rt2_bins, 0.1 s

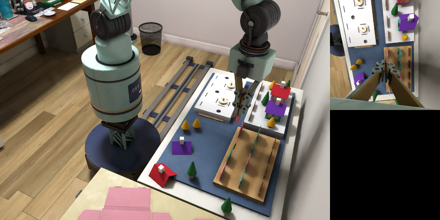R 711 -207 964, 1 -1 -100, 98 -22 1, 1. Camera 808 -1013 1629, -33 68 -66, 90 44 0

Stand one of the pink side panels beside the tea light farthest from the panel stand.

0 121 149 129 128 127 106 255
